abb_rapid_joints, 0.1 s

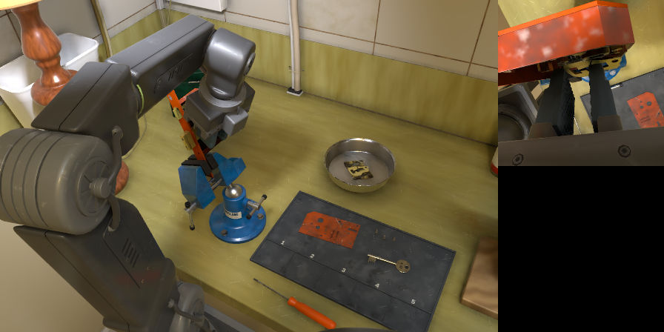R joints -18 -16 120 22 66 -67, 269 102 231, 9 38 -92, 98 -22 0, 17. Camera -176 -293 700, 59 43 -68, 53 -84 -7
MoveAbsJ [-17.6,-16.2,119.8,21.6,65.9,-66.8], vmax, fine, tool0;
g_MoveTo 17.2;

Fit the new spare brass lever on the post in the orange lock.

MoveAbsJ [-15.0,-16.3,120.6,26.1,65.2,-71.6], vmax, fine, tool0;
g_MoveTo 0.3;
